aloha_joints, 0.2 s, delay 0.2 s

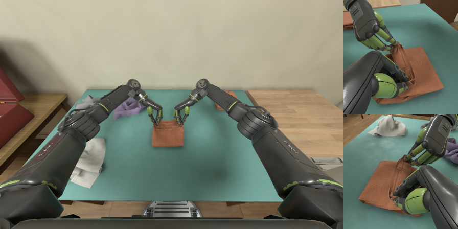R joints 70 15 -70 46 114 -90 -48, 492 -50 872, -55 4 -83, 8 100 0, 0, tips 14 40 124, 23 52 126, 4 52 125, -13 47 122, -28 49 109. L joints 68 20 -67 48 112 -92 -49, 492 88 870, -55 -5 -84, -9 100 0, 0, tips 16 -40 125, 23 -52 126, 4 -49 125, -13 -47 122, -28 -49 110. Torso joints 402. Base. Head 0 48. Camera 104 0 1370, 67 0 -74, 0 -100 0
[1.184, 0.345, -1.171, 0.841, 1.960, -1.609, -0.852, 0.00, 0.016, -0.040, 0.125, 0.023, -0.052, 0.126, 0.004, -0.049, 0.125, -0.013, -0.047, 0.122, -0.028, -0.049, 0.110, 1.213, 0.267, -1.227, 0.803, 1.993, -1.566, -0.833, 0.00, 0.014, 0.040, 0.124, 0.023, 0.052, 0.126, 0.004, 0.052, 0.125, -0.013, 0.047, 0.122, -0.028, 0.049, 0.109, 0.402, 0.000, 0.000, 0.000, 0.002, 0.836]

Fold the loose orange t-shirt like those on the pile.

[1.212, 0.186, -1.183, 0.483, 1.941, -1.690, -1.037, 0.00, 0.017, -0.061, 0.117, 0.020, -0.040, 0.121, 0.004, -0.043, 0.122, -0.013, -0.047, 0.122, -0.028, -0.049, 0.110, 1.236, 0.093, -1.233, 0.415, 1.978, -1.658, -1.034, 0.00, 0.017, 0.058, 0.117, 0.020, 0.041, 0.121, 0.004, 0.047, 0.123, -0.013, 0.047, 0.122, -0.028, 0.049, 0.109, 0.402, 0.000, 0.000, 0.000, 0.005, 0.835]
